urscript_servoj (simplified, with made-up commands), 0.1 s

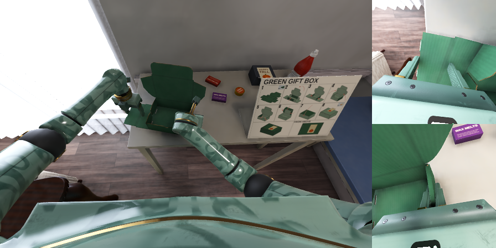R joints 24 -2 -46 89 2 -94 88, 515 -35 25, 66 -15 -73, -21 -98 0, 8. L joints 52 26 -47 70 82 -108 49, 549 241 13, -1 -3 -100, -22 -97 4, 71. Torso joints 294. Base. Camera 146 -1 583, 50 -1 -86, -2 -100 0
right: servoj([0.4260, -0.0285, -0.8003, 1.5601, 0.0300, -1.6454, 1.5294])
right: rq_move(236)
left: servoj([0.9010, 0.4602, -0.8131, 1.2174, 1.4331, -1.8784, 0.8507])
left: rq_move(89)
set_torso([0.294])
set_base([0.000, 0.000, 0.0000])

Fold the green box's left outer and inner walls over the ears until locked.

right: servoj([0.4318, -0.0095, -0.8238, 1.5096, 0.0134, -1.5859, 1.5442])
right: rq_move(239)
left: servoj([0.9117, 0.4424, -0.8404, 1.2304, 1.4035, -1.9025, 0.9027])
left: rq_move(88)
set_torso([0.293])
set_base([0.000, 0.000, -0.0002])
